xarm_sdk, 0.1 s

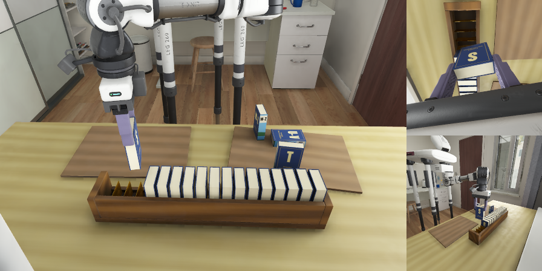R 737 -332 950, -1 -1 -100, -99 13 1, 60. Base. Camera 1212 -307 1259, -78 21 -59, 27 96 -2
arm.set_servo_cartesian([737.0, -332.0, 949.9, 179.6, -0.4, -97.2])
arm.set_gripper_position(462)
base.move(0.0, 0.0, 0.0)

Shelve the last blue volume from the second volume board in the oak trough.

arm.set_servo_cartesian([757.7, -328.9, 946.9, 179.9, -0.1, -106.7])
arm.set_gripper_position(410)
base.move(0.1, 0.0, 0.0)
